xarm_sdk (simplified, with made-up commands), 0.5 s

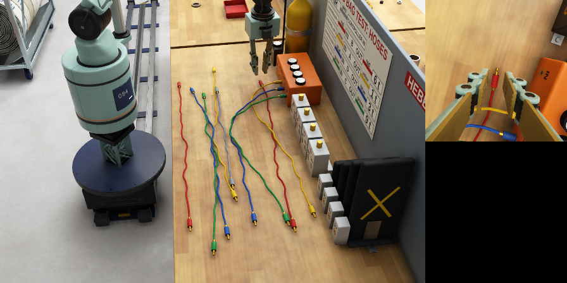R 699 242 875, -3 3 -100, 70 71 0, 28. Base. Camera 1419 -1261 1895, -41 64 -65, 86 51 -4
arm.set_servo_cartesian([698.8, 241.5, 874.5, -180.0, -2.8, 135.6])
arm.set_gripper_position(135)
base.move(0.0, 0.0, 0.0)

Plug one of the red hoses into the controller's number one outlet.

arm.set_servo_cartesian([709.8, 231.6, 882.1, -180.0, -7.7, 135.6])
